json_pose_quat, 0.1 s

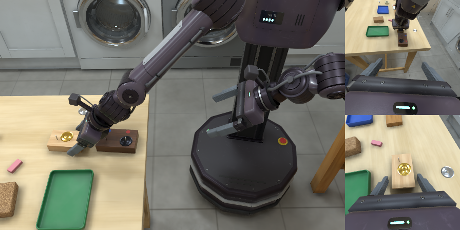R 489 -549 25, 7 -66 -75, -100 -10 0, 80. L 458 -154 182, 0 -80 -60, -100 0 0, 110. Camera 1031 -148 812, -65 -13 -75, -19 98 -1
{"right": {"position": [0.489, -0.549, 0.025], "rotation": [0.236, 0.692, -0.629, 0.263], "gripper": 0.080}, "left": {"position": [0.458, -0.154, 0.182], "rotation": [0.315, 0.634, -0.632, 0.315], "gripper": 0.110}}

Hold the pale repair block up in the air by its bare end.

{"right": {"rotation": [0.236, 0.692, -0.629, 0.264], "gripper": 0.046}}
